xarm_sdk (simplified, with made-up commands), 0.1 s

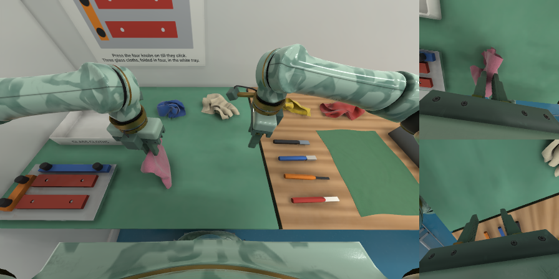R 424 -133 941, -1 1 -100, 98 -17 -1, 50. L 378 171 934, -1 0 -100, -10 -100 0, 13. Base. Head 0 55. Camera 168 0 1292, 57 0 -82, 0 -100 0
right.set_servo_cartesian([424.2, -133.3, 940.8, -179.6, -0.6, 80.0])
right.set_gripper_position(383)
left.set_servo_cartesian([377.8, 171.3, 934.3, 179.9, 0.5, -5.5])
left.set_gripper_position(101)
base.move(0.0, 0.0, 0.0)
head.move(-0.1, 55.0)

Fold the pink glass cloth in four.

right.set_servo_cartesian([424.0, -133.3, 941.0, -179.6, -0.6, 80.0])
left.set_servo_cartesian([390.5, 185.4, 942.8, 180.0, 0.5, -4.6])
left.set_gripper_position(87)
base.move(0.0, 0.1, 0.0)
head.move(-0.2, 55.1)
